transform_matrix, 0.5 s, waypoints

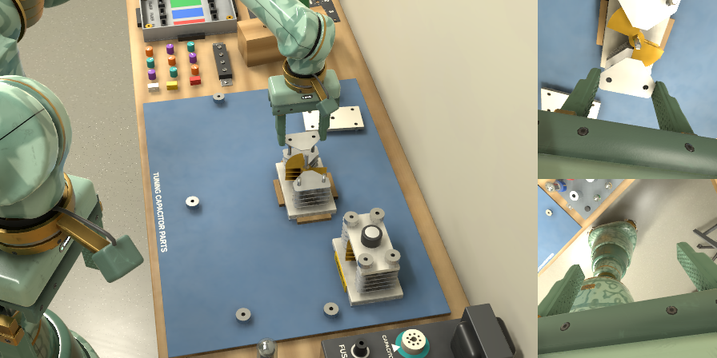R 385 -221 1308, 0 0 -100, 0 -100 0, 110. L 436 402 967, 0 0 -100, -89 -46 0, 61. Base. Camera 663 -512 1864, -20 65 -73, 95 30 0
right matrix: 1.000 0.001 -0.005 0.385 0.001 -1.000 0.000 -0.221 -0.005 0.000 -1.000 1.308; gripper: 0.110
left matrix: 0.464 -0.886 0.002 0.436 -0.886 -0.464 0.000 0.402 0.001 -0.001 -1.000 0.967; gripper: 0.061
base: 0.000 0.000 0.000

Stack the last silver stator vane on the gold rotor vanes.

right matrix: 1.000 0.000 -0.002 0.385 0.000 -1.000 0.000 -0.221 -0.002 0.000 -1.000 1.308
left matrix: 0.456 -0.890 0.002 0.435 -0.890 -0.456 -0.001 0.402 0.002 -0.002 -1.000 0.957; gripper: 0.051
base: 0.000 0.000 -0.001
